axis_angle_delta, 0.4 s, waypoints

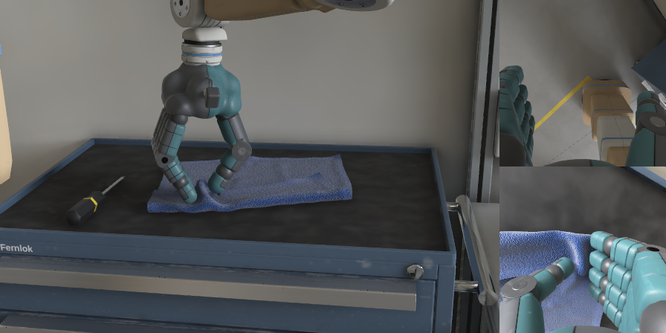R 314 -552 42, -1 8 -100, 39 92 7, 22, tips 0 -26 180, 43 21 183, 14 21 183, -14 21 183, -43 21 183. L 652 241 98, 0 0 -100, 0 -100 0, 156, tips 0 97 180, 43 -93 183, 14 -93 183, -14 -93 183, -43 -93 183. Camera -586 -41 407, 79 -53 -32, -56 -82 -3

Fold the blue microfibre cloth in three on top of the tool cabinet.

right position: 0.0 0.0 0.0; rotation: -0.92 -0.39 -0.09 0.3; gripper: 0.9; thumb: 0.0 0.6 0.0; index: 0.0 -0.7 0.0; middle: 0.0 -0.7 0.0; ring: 0.0 -0.7 0.0; little: 0.0 -0.7 0.0
left position: 0.0 0.0 0.0; rotation: -0.65 -0.76 0.01 0.1
